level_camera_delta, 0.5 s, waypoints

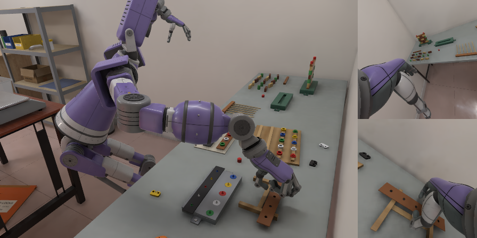R 235 515 566, 0 100 0, 84 0 -54, 23, tips 16 20 107, 16 73 108, 6 44 74, -10 40 66. L -15 232 1539, 0 100 0, -99 0 -13, 96, tips 15 12 123, 21 -106 124, 4 -106 125, -13 -107 122. Camera 541, -3 43 90, 100 6 0

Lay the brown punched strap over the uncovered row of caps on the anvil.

R500516499500500500501t500500500i500500500m500500500r500500500 L500500500
